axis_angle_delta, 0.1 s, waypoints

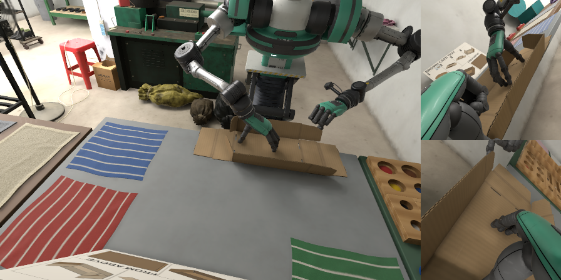R 498 -55 816, 1 1 -100, -4 100 1, 96, tips 15 -12 123, 21 104 125, 4 107 125, -12 107 121, -28 104 102. L 406 132 853, 37 -40 -84, -56 63 -54, 20, tips 4 -5 123, 20 -39 66, 5 -40 64, -9 -33 63, -20 -35 56. Base. Camera 1157 -123 1357, -75 -12 -65, -19 98 5

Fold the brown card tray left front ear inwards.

right position: 0.0 0.0 -0.6; rotation: -0.95 0.32 -0.03 1.4; thumb: 0.0 0.0 0.0; index: 0.0 0.1 -0.1; middle: -0.1 0.2 0.1; ring: 0.0 0.0 0.0; little: 0.0 0.0 0.0
left position: 1.7 0.1 0.0; rotation: 0.28 0.95 0.11 0.5; gripper: 1.9; thumb: 0.0 0.1 0.0; index: 0.0 -0.2 -0.2; middle: 0.0 0.0 0.0; ring: -0.1 -0.2 -0.2; little: 0.0 -0.2 -0.2
base: 0.1 0.0 0.0
